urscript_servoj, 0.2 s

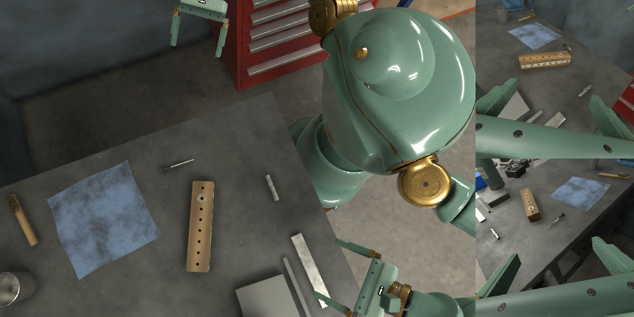R joints 41 104 -11 123 -57 50 -50, 496 -290 226, 51 66 -55, 81 -59 4, 110. L joints 83 123 -52 134 -42 51 -66, 407 333 239, 60 -63 -49, -75 -66 -7, 110. Torso joints 160. Camera 571 200 976, -9 -22 -97, -93 36 0
servoj([0.7236, 1.8172, -0.1888, 2.1511, -0.9923, 0.8782, -0.8783]) # right
rq_move(0) # right
servoj([1.4520, 2.1494, -0.8989, 2.3332, -0.7319, 0.8983, -1.1463]) # left
rq_move(0) # left
set_torso([0.160])

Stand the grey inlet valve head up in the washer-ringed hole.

servoj([0.7188, 1.8159, -0.1853, 2.1500, -0.9937, 0.8780, -0.8780]) # right
servoj([1.4505, 2.1477, -0.8990, 2.3327, -0.7328, 0.8969, -1.1456]) # left
